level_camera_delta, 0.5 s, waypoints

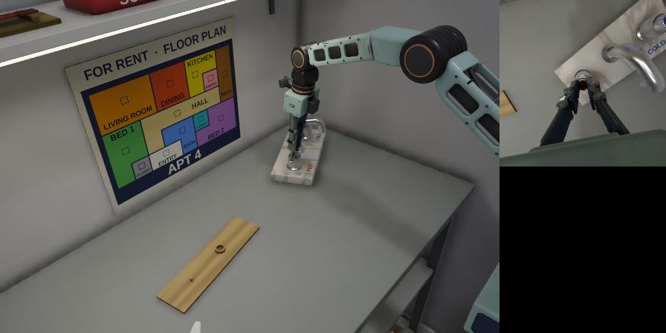R 100 636 1030, -11 99 9, 63 0 78, 18. Base. Camera 757, -4 57 82, 100 6 0

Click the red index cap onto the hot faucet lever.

R500516499498500498482 B500500500
